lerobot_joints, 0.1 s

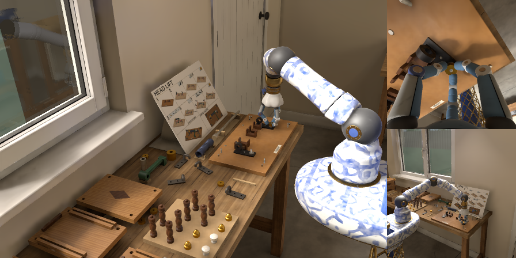R joints 17 62 -48 79 50 60 93, 456 -392 45, 1 0 -100, -97 -23 0, 18, tips 0 -18 145, 15 6 145, -12 12 145. Torso joints 519. Base. Camera -14 1174 893, 43 -77 -47, -88 -46 -5
{"j1.pos": 17.0, "j2.pos": 62.3, "j3.pos": -48.2, "j4.pos": 79.0, "j5.pos": 49.5, "j6.pos": 60.4, "j7.pos": 92.6, "grip.pos": 13, "thumb_x.pos": 0.0, "thumb_y.pos": -18.1, "thumb_z.pos": 145.3, "index_x.pos": 15.0, "index_y.pos": 6.0, "index_z.pos": 144.7, "middle_x.pos": -12.5, "middle_y.pos": 11.8, "middle_z.pos": 144.7, "t1.pos": 519.2, "forward.pos": 0.0, "left.pos": 0.0, "turn_left.pos": 0.0}

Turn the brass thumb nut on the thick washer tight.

{"j1.pos": 16.8, "j2.pos": 62.7, "j3.pos": -48.7, "j4.pos": 78.7, "j5.pos": 50.1, "j6.pos": 60.8, "j7.pos": 96.0, "grip.pos": 2, "thumb_x.pos": 0.0, "thumb_y.pos": 0.3, "thumb_z.pos": 135.6, "index_x.pos": -10.0, "index_y.pos": -1.0, "index_z.pos": 129.7, "middle_x.pos": 2.5, "middle_y.pos": -12.2, "middle_z.pos": 129.7, "t1.pos": 519.3, "forward.pos": 0.0, "left.pos": -0.1, "turn_left.pos": 0.0}
